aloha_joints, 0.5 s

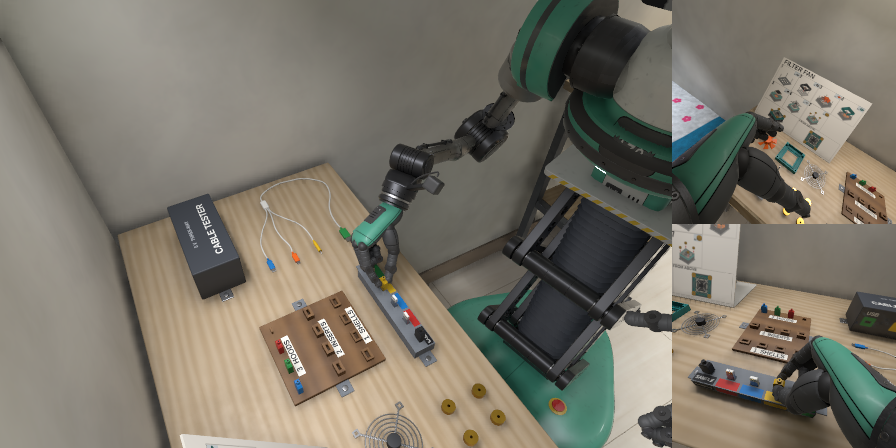R joints -1 20 1 127 27 -68 39, 472 -185 46, 16 49 -85, 96 -27 3, 0, tips 16 37 124, 16 56 125, 7 45 63, -10 42 56, -22 41 51. L joints 21 33 6 143 36 -90 85, 471 193 283, 45 -66 -60, -81 -59 4, 96, tips 15 12 123, 21 -106 124, 4 -106 125, -13 -107 122, -28 -104 102. Torso joints 241. Base. Camera 847 171 737, -42 -55 -73, -78 63 -2
[0.361, 0.578, 0.105, 2.503, 0.637, -1.567, 1.483, 1.00, 0.015, 0.012, 0.123, 0.021, -0.106, 0.124, 0.004, -0.106, 0.125, -0.013, -0.107, 0.122, -0.028, -0.104, 0.102, -0.025, 0.354, 0.010, 2.212, 0.464, -1.181, 0.683, 0.00, 0.016, 0.037, 0.124, 0.016, 0.056, 0.125, 0.007, 0.045, 0.063, -0.010, 0.042, 0.056, -0.022, 0.041, 0.051, 0.241, 0.000, 0.000, 0.000]

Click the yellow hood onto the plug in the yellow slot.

[0.364, 0.578, 0.102, 2.500, 0.635, -1.567, 1.483, 1.00, 0.015, 0.012, 0.123, 0.021, -0.106, 0.124, 0.004, -0.106, 0.125, -0.013, -0.107, 0.122, -0.028, -0.104, 0.102, -0.036, 0.352, 0.008, 2.199, 0.462, -1.162, 0.676, 0.00, 0.021, 0.076, 0.102, 0.024, 0.019, 0.101, 0.007, 0.045, 0.064, -0.010, 0.043, 0.056, -0.022, 0.041, 0.052, 0.241, 0.000, 0.000, 0.000]
